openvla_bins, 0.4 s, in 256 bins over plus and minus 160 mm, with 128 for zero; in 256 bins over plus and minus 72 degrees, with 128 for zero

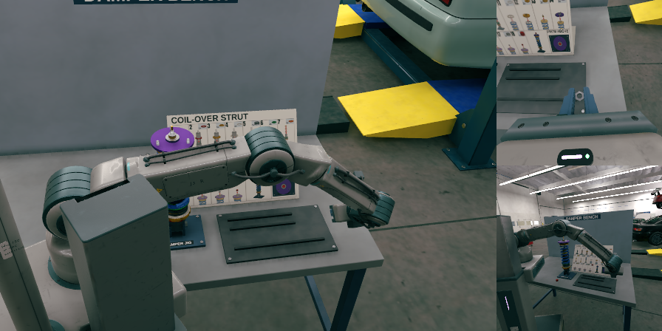R 257 133 1343, -24 13 96, 96 -13 26, 16. Base. Camera 1053, 6 -79 -62

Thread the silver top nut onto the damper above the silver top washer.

73 85 107 130 97 104 23 128 128 128
